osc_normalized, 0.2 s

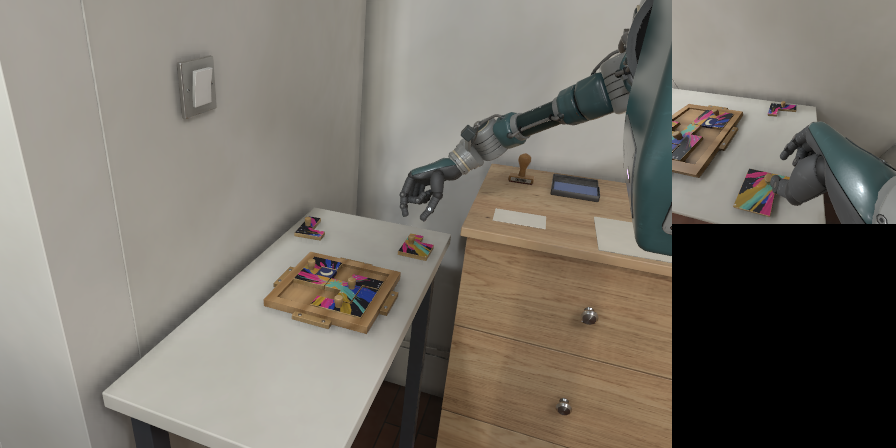R 422 -519 72, 7 55 -83, 99 -11 0, 14, tips 15 27 124, 15 68 125, 7 44 74, -10 40 66, -21 39 60. Base. Camera 166 529 550, 35 -83 -43, -92 -40 3

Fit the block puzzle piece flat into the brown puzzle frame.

[-0.006, 0.041, -0.083, -0.011, 0.003, 0.093, 0.70, 0.000, 0.000, 0.000, 0.000, 0.000, 0.000, 0.000, 0.000, 0.000, 0.000, 0.000, 0.000, 0.000, 0.000, 0.000, 0.000, 0.000, 0.000]
